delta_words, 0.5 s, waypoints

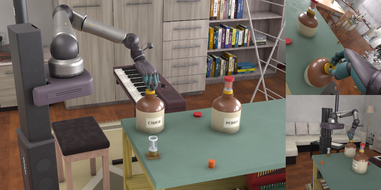R 35 710 1801, 0 100 1, 70 0 -72, 15, tips 15 33 124, 24 63 125, 6 63 125, -10 40 65, -21 39 59. Base. Camera 927, 0 38 92, 100 0 0

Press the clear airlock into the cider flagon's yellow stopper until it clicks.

R up 5 tipnear 1 open 5t500496501i500502501m500502501r500500500l500500500 B500500500
